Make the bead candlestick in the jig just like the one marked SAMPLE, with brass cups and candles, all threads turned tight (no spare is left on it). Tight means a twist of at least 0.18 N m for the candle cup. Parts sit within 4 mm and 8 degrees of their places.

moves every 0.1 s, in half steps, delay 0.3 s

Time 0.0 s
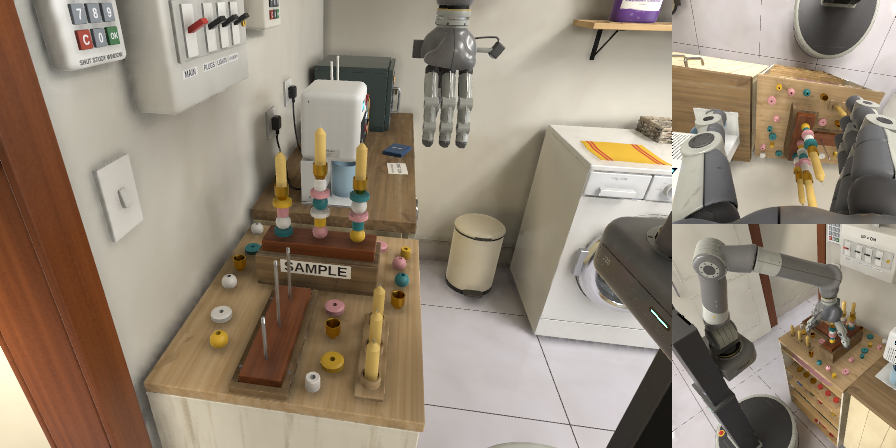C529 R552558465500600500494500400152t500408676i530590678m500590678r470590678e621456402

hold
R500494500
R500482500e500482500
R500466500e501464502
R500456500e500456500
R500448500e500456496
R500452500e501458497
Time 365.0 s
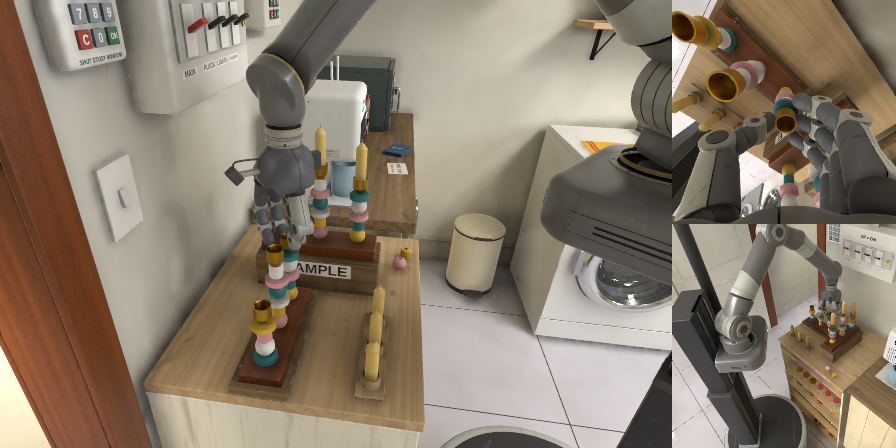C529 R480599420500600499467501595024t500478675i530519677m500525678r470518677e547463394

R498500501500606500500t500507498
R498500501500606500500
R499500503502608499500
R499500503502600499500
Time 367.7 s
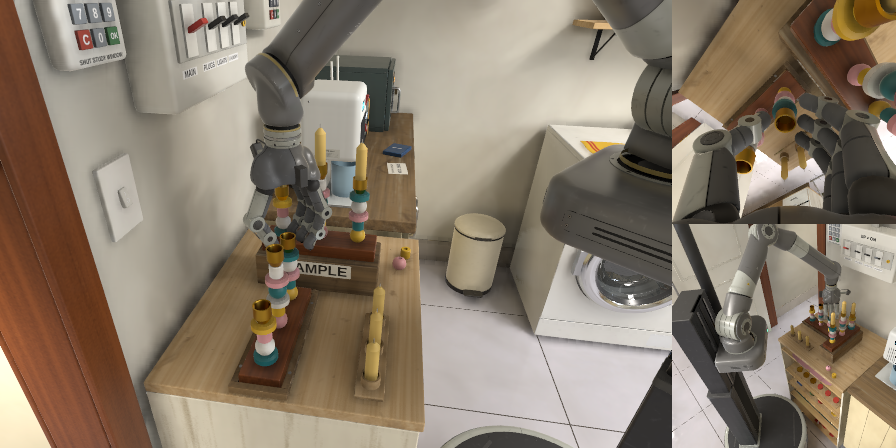C529 R480599420500600500568500574036t500470676i530528678m500529678r470528678e545467381

R503498501500392500500
R503500501500392500500
R502500499500392500500
R503500501500392500500
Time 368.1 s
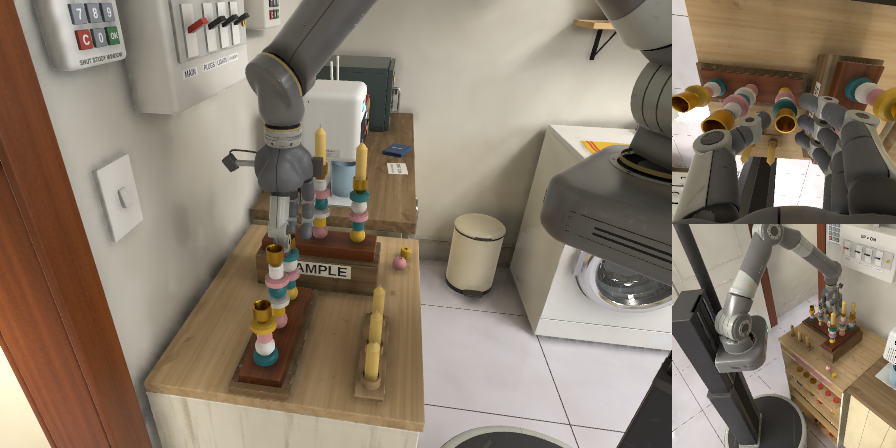C529 R480599420500600500489500599036t500470676i530528678m500529678r470528678e547463391

R504500503500394500500
R501498502499394498500
R501500502499392498500
R499500503498392501500
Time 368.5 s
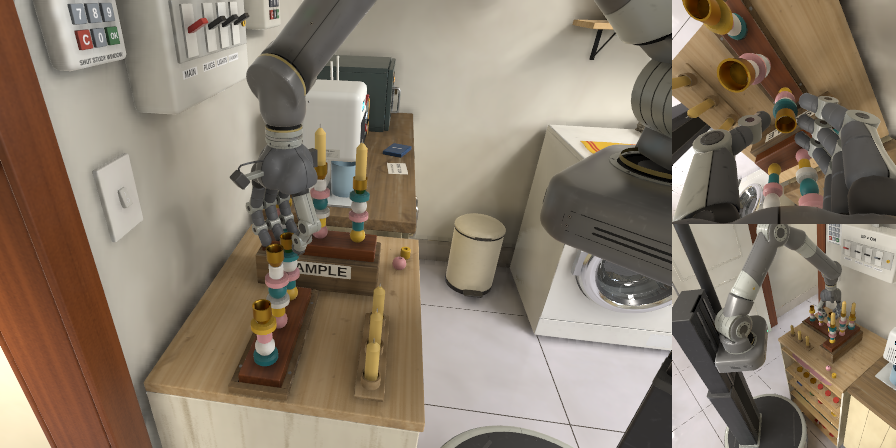C529 R480599420500600500419499558036t500470676i530528678m500529678r470528678e549461400

R501500502498396501500
R501500502500410500500
R501500502500428500500e501502520
R500500500500460500500
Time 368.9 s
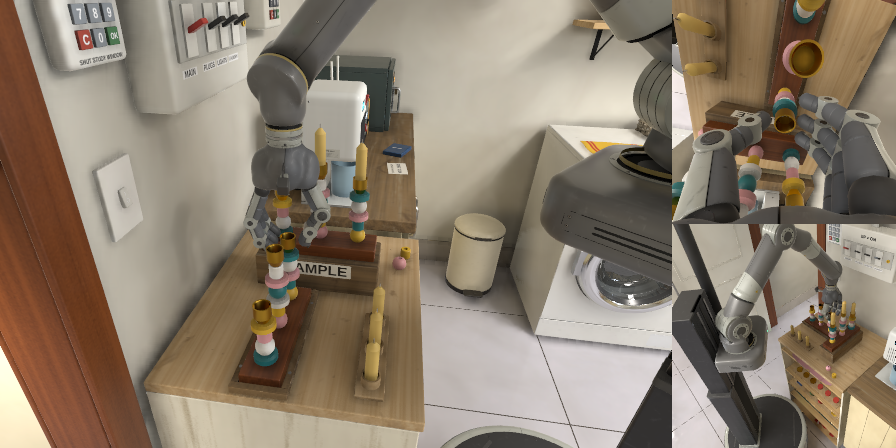C529 R480599420500600500402500479036t500470676i530528678m500529678r470528678e551461410

R502500499500488500500
hold
hold
Rt500505500i500496500m500496500r500496500
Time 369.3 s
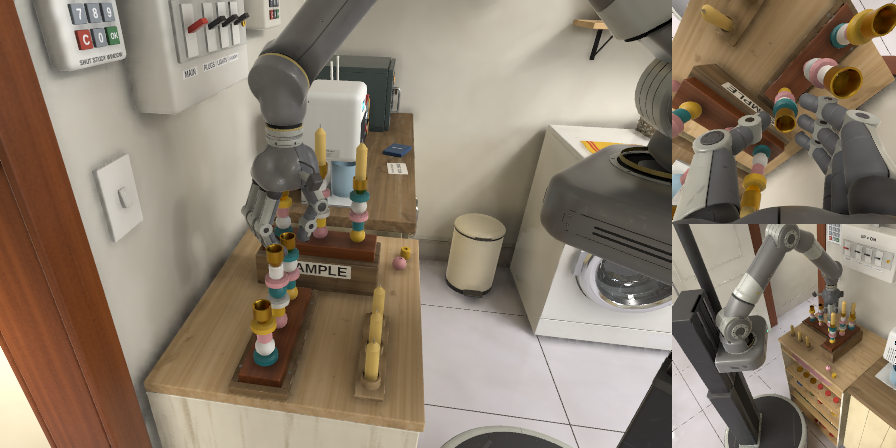C529 R480599420500600500416500446036t500470676i530528678m500529678r470528678e551461413

Rt500506500i500495500
Ri500495500m500496500r500496500
Rt500505500i500495500m500496500r500496500
R500500500t500501499i500499500m500499500r500501500
Rt500503499i500499500m500499500r500499500
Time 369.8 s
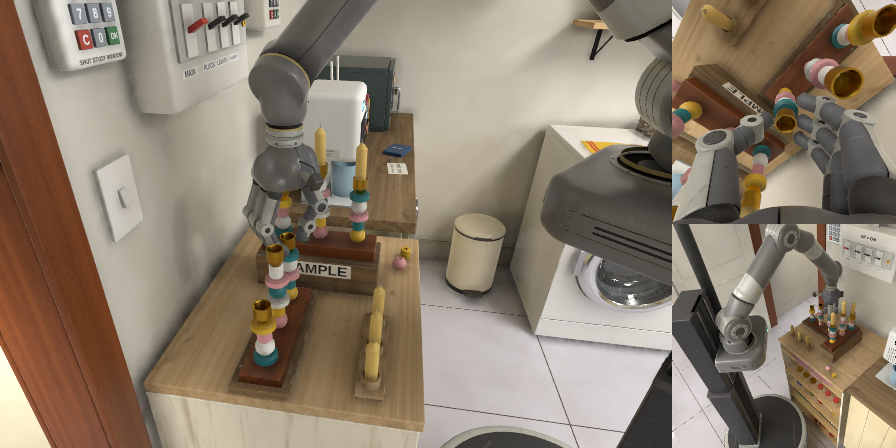C529 R480599420500600500415500447028t500475676i530523678m500526678r470524678e551461413

Rt500506497i500499499m500497499r500499499
Rt500508497i500498499m500496499r500497499
R500500500500504500500i500498499
R500498500500530500500t500507498i500498499m500495498r500497499
R499498498500560500500r500498500
R499500498500586500500t500507498i500498500m500494498r500498500
R499500498500602500500
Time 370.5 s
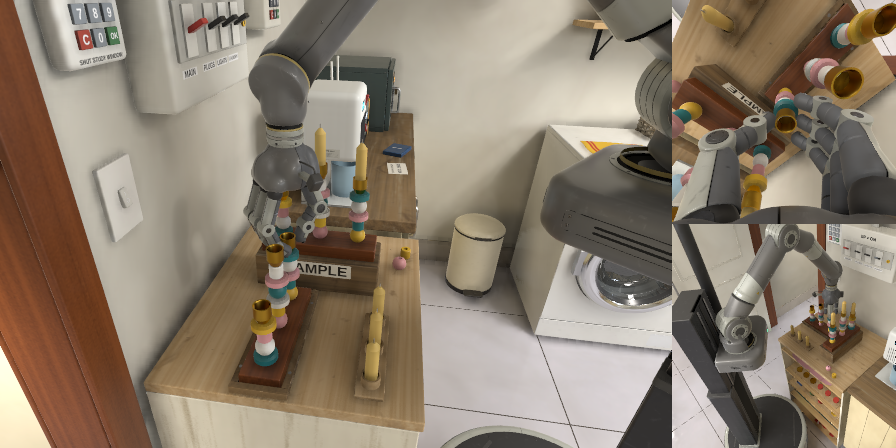C529 R480599420500600500410500456025t500478675i530520677m500526678r470521677e551461412

R499498498500606500500m500493499
R499500498499608498500t500507498i500499500r500499500
R499500498499608498500m500492498
R500500500502608499500i500499500r500499500
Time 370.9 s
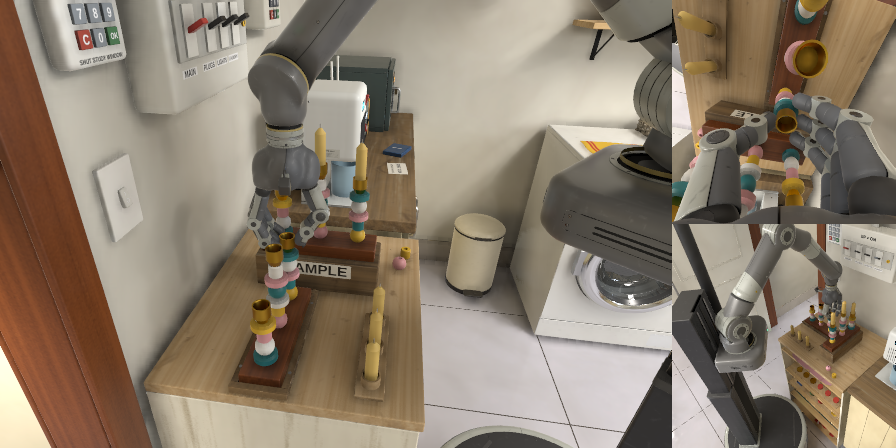C529 R480599420500600500402500518024t500478675i530519677m500526678r470520677e550461404

R498500501502608499500
R498498501500608500500t500508498i500499500r500499500
R498500501500608500500
R498500501502608499500m500492498e490516448
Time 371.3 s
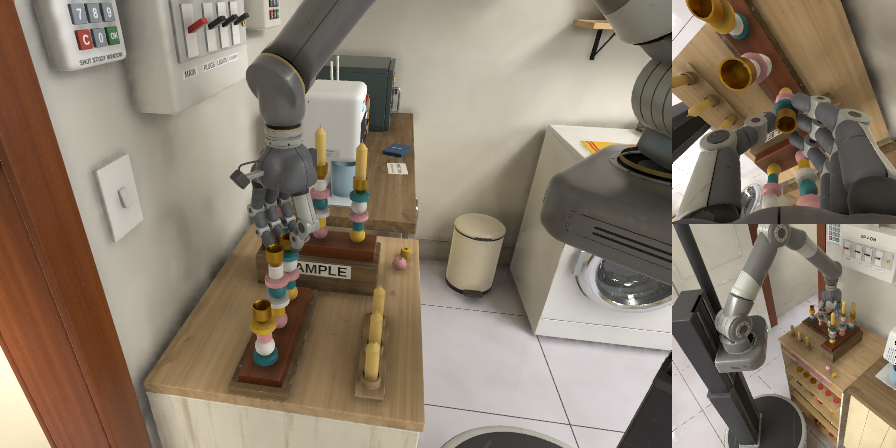C529 R480599419500600500448501585024t500478675i530518677m500526678r470519677e548463395

R499500503502608499500i500499500
R499500503502606499500t500507498
R499500503500608500500t500506498i500501500m500493498
R501500502500606500500t500505498r500501500
